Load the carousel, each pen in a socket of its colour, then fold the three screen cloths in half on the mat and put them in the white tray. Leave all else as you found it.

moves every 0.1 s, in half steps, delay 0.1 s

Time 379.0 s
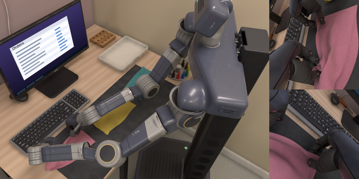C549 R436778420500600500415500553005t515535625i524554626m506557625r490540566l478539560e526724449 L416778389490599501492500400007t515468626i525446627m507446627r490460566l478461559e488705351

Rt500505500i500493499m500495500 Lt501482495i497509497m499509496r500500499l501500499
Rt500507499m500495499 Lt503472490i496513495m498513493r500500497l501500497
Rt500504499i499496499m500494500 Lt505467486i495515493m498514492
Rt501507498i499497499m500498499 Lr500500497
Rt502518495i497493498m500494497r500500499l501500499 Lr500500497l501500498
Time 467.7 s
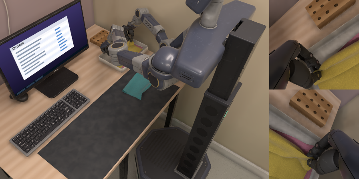C549 R506771602513598484422520559000t515533624i524545624m506547626r490543556l478542551e562729532 L475771563518598491578480440000t515471623i523456623m506457623r490457556l478459551e493695474

R496504501 L497506500
hold
R502500499
hold
hold
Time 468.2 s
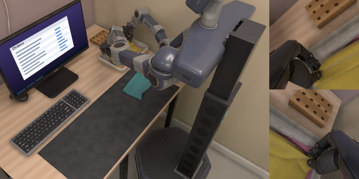C549 R505772603513598484422520559000t515533624i524545624m506547626r490543556l478542551e562729533 L475772563518598491578480440000t515471623i523456623m506457623r490457556l478459551e494696475

hold
hold
L501496494
hold
hold
L502498496
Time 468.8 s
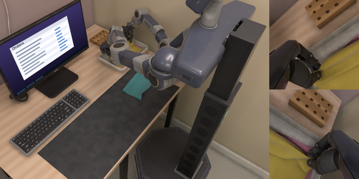C549 R505772603513598484422520559000t515533624i524545624m506547626r490543556l478542551e562729533 L475772563518598491578480440000t515471623i523456623m506457623r490457556l478459551e494696475

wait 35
R499498498 L500498497
R497498500501500502500 L499498498503500500500
R496498501502500503500 L496498501504500502500
R496498501504500505500 L493500500504500505500
R494498502504500505500 L494500502504500505500
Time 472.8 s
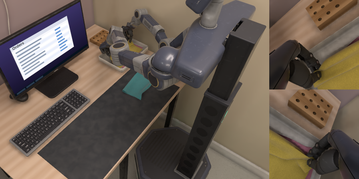C549 R504772603511598486422517560000t515533624i524545624m506547626r490543556l478542551e562729532 L474772564517598493578483440000t515471623i523456623m506457623r490457556l478459551e494696475

R492500503504500505500 L494498502504500505500
R492498503504500505500 L494498502504500505500
R492498503504500505500 L494498502504500505500
L496498501
R498500501501500502500i495489495m498486491 L497498500501500502500t503476492i496510495
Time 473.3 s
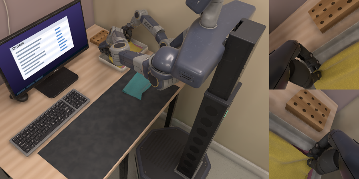C549 R502773605507599488421513560000t515533624i524545624m506547626r490543556l478542551e562729532 L472773565513599496579487440000t515471623i523456623m506457623r490457556l478459551e494696475

R498500501t502523492i497495498m499492494r500499502l500499501 L499500498t502480495i498504498m499503497r500501502l500501501
Rt501513497i500503500m500501497r500498506l501499503 Lt501487499i500494501m500493500r500501504l501501503
Rt500497500i501516502m500516501l501497506 Lt500500501i501483502m500485501r501504507l501502507
R500498497t500494500i501519502m502517500r500499508l501498507 Lt500503501i502481502m501480502r500502508l500501505
Rt499491500i499519499m501517500 Lt500506501i500482500m501481501l500501503
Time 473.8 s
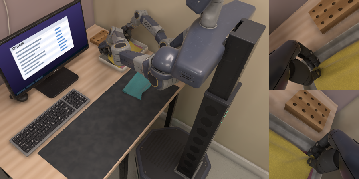C549 R502773605507599489421512560010t515533624i524557626m506560626r490541562l479539556e562729533 L471773566513599496579488440012t515469624i524441626m506442625r490460563l479461556e495696476

Rt500494500i499509499m500507500r500499503l500500503 Li500492500m500491501l500500502
Rt500498500i500502499m500501500r500500501 Lt500501500i499499500m500499500
Rt500497500i500502500m500502500 Lt500503500i500499500m500499500r500500501
R500494497502500503500t500497500i500503500 L502496496502500503500t500504500i500498500m500497500l501500502
R500492497504500505500t500496500i500504500m500504500 L502492496t500503500m500497500
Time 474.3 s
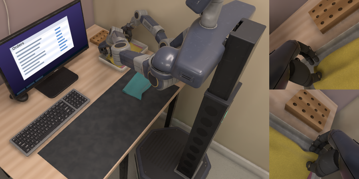C549 R501773605506599489421511560027t515526624i523568625m507568625r490540566l479539559e562729532 L471773566512599497579489440027t515474625i524433625m506432625r490460566l478461559e494696475

R502488496504500505500 L501486494504500502500t500503500i500497500m500497500e486490495
R502482496504500505500 L499482496505500504500m500499500
R502478496504500505500 L502478496505500506500
R504476495504500505500 L504476495505500506500
R504478495504500505500 L505478494504500505500
